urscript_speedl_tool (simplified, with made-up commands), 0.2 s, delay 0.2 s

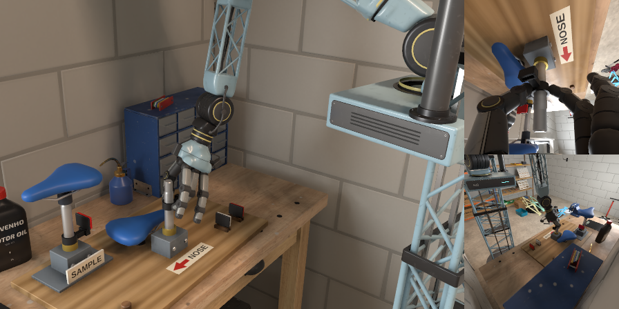R -143 628 1194, -39 87 -29, 55 -3 -83, 28, tips 0 -29 175, 30 95 176, 0 23 178, -30 94 176. Camera 801, 1 38 93, 100 -3 0

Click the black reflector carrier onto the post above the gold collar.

speedl(in_tool([0.053, -0.002, 0.080, 0.00, 0.00, 0.00]), a=5)
rq_move(232)
set_thumb([0.000, 0.000, 0.000])
set_index([0.000, 0.000, 0.000])
set_middle([0.000, 0.000, 0.000])
set_ring([0.000, 0.000, 0.000])
